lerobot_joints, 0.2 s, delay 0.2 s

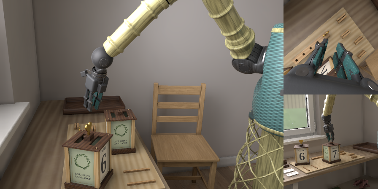R joints 134 8 -34 95 0 -31 63, 701 -661 942, -1 -36 -93, -100 2 1, 26. Torso joints 602. Base. Camera 1324 176 1275, -73 -63 -26, -66 75 3
{"j1.pos": 133.5, "j2.pos": 8.1, "j3.pos": -33.9, "j4.pos": 95.4, "j5.pos": 0.3, "j6.pos": -31.3, "j7.pos": 62.7, "grip.pos": 23, "t1.pos": 602.3, "forward.pos": 0.0, "left.pos": 0.0, "turn_left.pos": 0.0}

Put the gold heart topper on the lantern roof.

{"j1.pos": 121.0, "j2.pos": 9.7, "j3.pos": -39.3, "j4.pos": 81.2, "j5.pos": 9.8, "j6.pos": -43.5, "j7.pos": 81.1, "grip.pos": 23, "t1.pos": 602.3, "forward.pos": 0.0, "left.pos": 0.0, "turn_left.pos": 0.0}
